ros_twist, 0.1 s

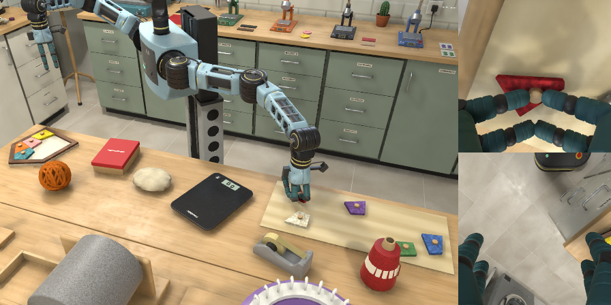R 469 -219 217, 0 0 -100, 0 100 0, 112, tips 19 -66 131, 19 66 131, -19 66 131, -19 -66 131. L -102 738 9, 5 -2 -100, 28 96 0, 10, tips 18 14 108, 19 -12 108, -19 -6 108, -19 7 108. Base. Camera 498 1482 851, -36 -73 -58, -89 45 0

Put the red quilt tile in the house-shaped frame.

right_twist: {linear: {x: -0.001, y: 0.004, z: 0.001}, angular: {x: 0.00, y: 0.00, z: 0.00}}
right_gripper: {position: 0.112}
right_thumb: {thumb_x: 0.000, thumb_y: 0.000, thumb_z: 0.000}
right_index: {index_x: 0.000, index_y: 0.000, index_z: 0.000}
right_middle: {middle_x: 0.000, middle_y: 0.000, middle_z: 0.000}
right_ring: {ring_x: 0.000, ring_y: 0.000, ring_z: 0.000}
left_twist: {linear: {x: 0.040, y: -0.005, z: 0.121}, angular: {x: 0.00, y: 0.00, z: 0.00}}
left_gripper: {position: 0.000}
left_thumb: {thumb_x: 0.000, thumb_y: 0.000, thumb_z: 0.000}
left_index: {index_x: 0.000, index_y: 0.000, index_z: 0.000}
left_middle: {middle_x: 0.000, middle_y: 0.000, middle_z: 0.000}
left_ring: {ring_x: 0.000, ring_y: 0.000, ring_z: 0.000}
cmd_vel: {linear: {x: 0.000, y: 0.000}, angular: {z: 0.00}}
